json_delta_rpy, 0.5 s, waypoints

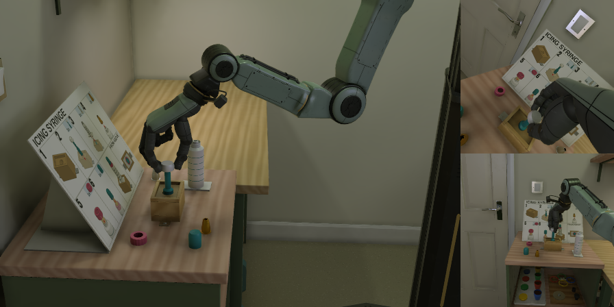R 560 335 127, 1 0 -100, 91 41 1, 25, tips 20 33 148, 31 78 150, 8 77 149, -14 52 67. Camera 100 1519 703, 23 -89 -40, -97 -26 1

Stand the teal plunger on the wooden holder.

{"arm": {"position": {"x": 0.0, "y": 0.0, "z": 1.0}, "grip": 0.24, "thumb": {"thumb_x": 0.1, "thumb_y": -1.3, "thumb_z": 0.1}, "index": {"index_x": 0.2, "index_y": 1.1, "index_z": 0.0}, "middle": {"middle_x": 0.0, "middle_y": 1.1, "middle_z": 0.0}, "ring": {"ring_x": 0.0, "ring_y": -0.9, "ring_z": 0.0}}}
